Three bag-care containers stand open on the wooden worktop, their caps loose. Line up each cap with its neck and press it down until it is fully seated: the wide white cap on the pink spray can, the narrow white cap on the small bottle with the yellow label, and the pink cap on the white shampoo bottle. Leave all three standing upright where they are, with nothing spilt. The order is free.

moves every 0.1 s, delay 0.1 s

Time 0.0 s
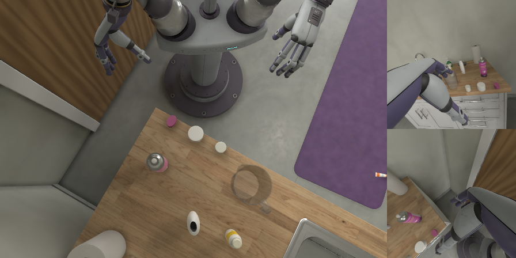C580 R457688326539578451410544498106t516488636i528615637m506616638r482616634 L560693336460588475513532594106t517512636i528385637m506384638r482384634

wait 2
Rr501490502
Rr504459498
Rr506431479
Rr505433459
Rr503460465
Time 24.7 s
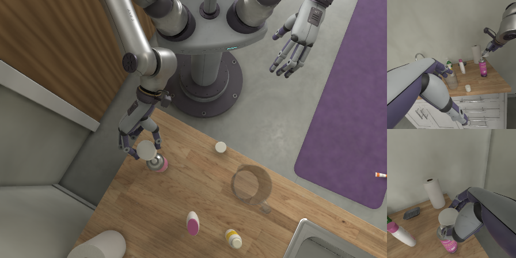C580 R469707269526570434407499463046t517519637i525582638m505582638r489528571 L560693336460588475513532594106t517512636i528385637m506384638r482384634

R506504488
R504507493
R502509498
R500511500
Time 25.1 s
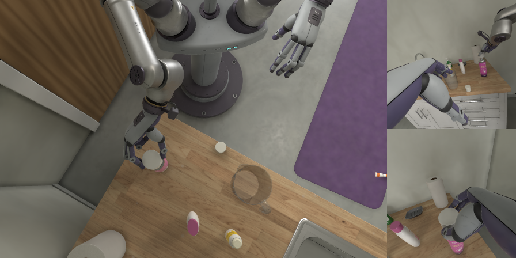C580 R472709263525571434407499463046t517519637i525582638m505582638r489528571 L560693336460588475513532594106t517512636i528385637m506384638r482384634

R499511500
R500511500
R500510500
R500510500
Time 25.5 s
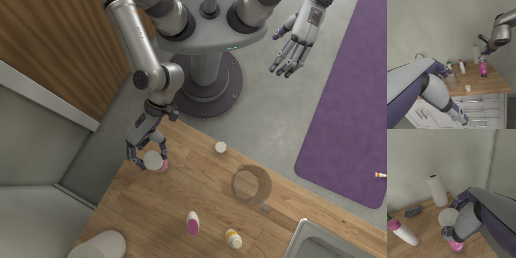C580 R472713263525571434407499463048t517518637i525582638m506582638r489528571 L560693336460588475513532594106t517512636i528385637m506384638r482384634

R500510500
R500509500
R500506500
hold
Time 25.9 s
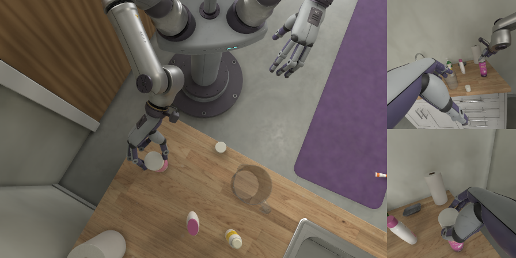C580 R472717263525571434407499463048t517518637i525582638m506582638r489528571 L560693336460588475513532594106t517512636i528385637m506384638r482384634

R500502500
hold
Rt499510499i500496499m500496499
R500501500t500503500i500499500m500499500
R500500500t500499500i500501500m500501500
Rt500499500i500501500m500501500
Rt500498500i500502500m500502500
Rt500498500i500502500m500503500
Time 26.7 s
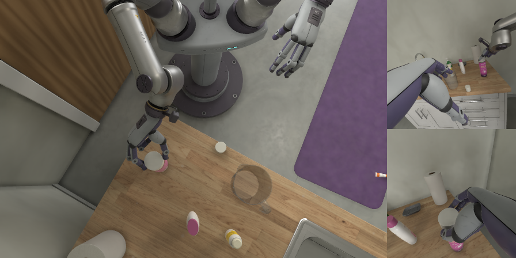C580 R472717263525571434407499463052t518515637i525584638m505584638r489528571 L560693336460588475513532594106t517512636i528385637m506384638r482384634

Rt500495500i501507500m500506500r500500503
Rt499494500i501508500m500508500r500501509
Rt499496500r500501512
Ri500503500r500502511
R501493500r500502508
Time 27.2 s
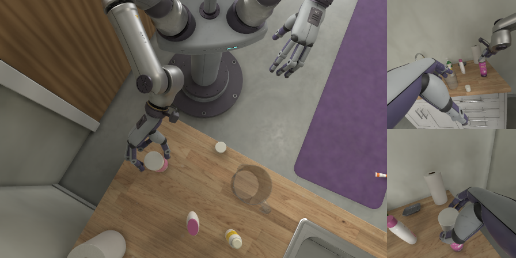C580 R472718263525571434407499463066t517510637i526592638m506592638r489529579 L560693336460588475513532594106t517512636i528385637m506384638r482384634

R501484500r500501505
R501478500500501499500r500501503
R501476500501501499500
R507481501r500500501
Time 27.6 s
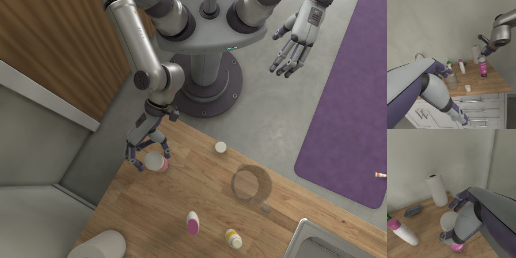C580 R472710263525571434407500464067t517509637i526593638m505593638r489531587 L560693336460588475513532594106t517512636i528385637m506384638r482384634

R516489503
R522496505
R521500505
R515505503
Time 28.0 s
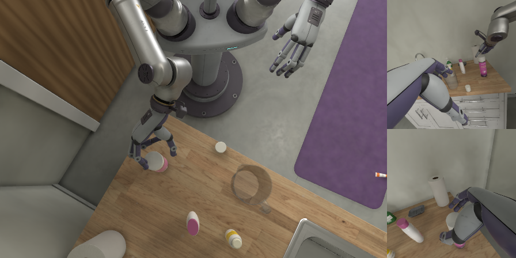C580 R479706265525571435407500464067t517509637i526593638m505593638r489530588 L560693336460588475513532594106t517512636i528385637m505384638r482384634

R507509501
R502510501
R501510500
R500511500
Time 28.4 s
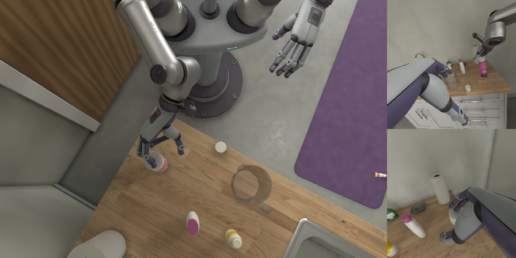C580 R482709265525571434407500464067t517509637i526593638m506593638r489530588 L560693336460588475513532594106t517512636i528385637m505384638r482384634

R500514500
R501514500
hold
Rm500502502
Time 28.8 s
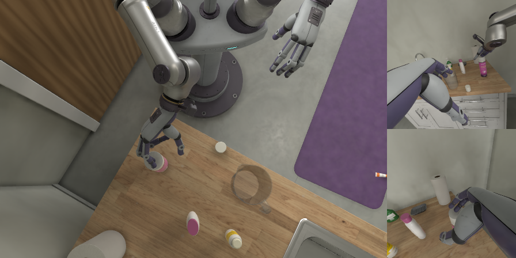C580 R482709265524570433407497464067t517509637i526593638m506592636r489530588 L560693336460588475513533594106t517512636i528385637m506384638r482384634

hold
hold
R500515500
R500517500m500503503
R501520500
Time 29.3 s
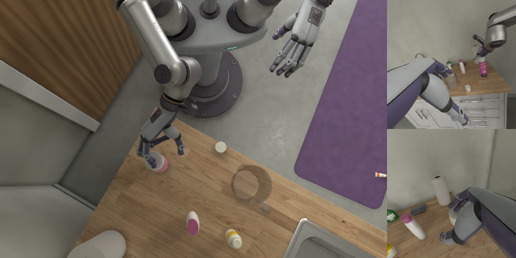C580 R482709265524570432407496464066t517509637i526593638m506592637r489530588 L560693336460588475513533594106t517512636i528385637m505384638r482384634

R501522500
R501524500m500504503
R501526500m500505504
R501526500505501495500
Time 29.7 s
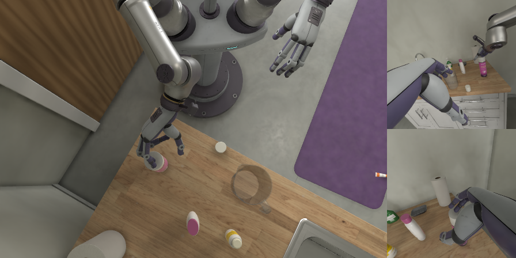C580 R482710265523569431407494464066t517509637i526593638m505591637r489530588 L560693336460588475513533594106t517512636i528385637m506384638r482384634

Rm500506504
hold
hold
R501518499m500507504
R501509499
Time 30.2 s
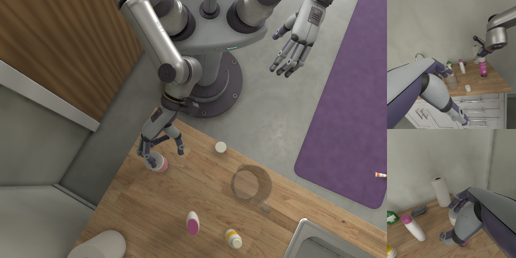C580 R482710265522569431407493464066t517509637i526593638m505592637r489530588 L560693336460588475513533594106t517512636i528385637m506384638r482384634

R500501499m500507504
R500494499
R503485500m500504501
R508481504500499497500m500498498
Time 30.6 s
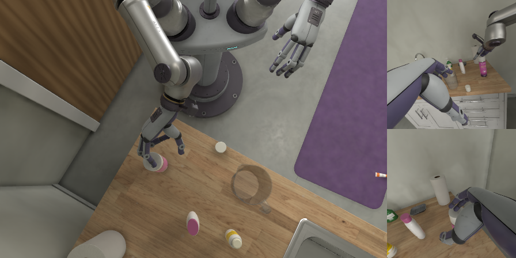C580 R482708266524571434407498464069t517509637i526593638m506598641r489530588 L560693336460588475513532594106t517512636i528385637m506384638r482384634

R519492510497496498500m500495497
R528509515494493499500
R531522516493491499500
R527529515493491499500m500499499
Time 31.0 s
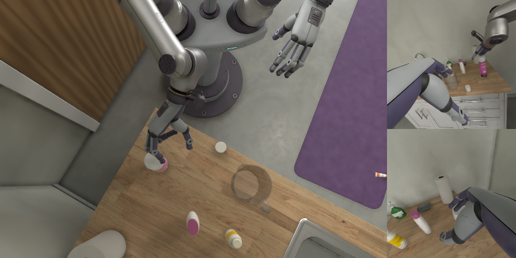C580 R490705269529568432409498459068t517509637i526593638m506594639r489530588 L560693336460588475513532594106t517512636i528385637m506384638r482384634

R524534513492491499500
R523537513491489498500
R522539512491489498500
R521539512492491499500
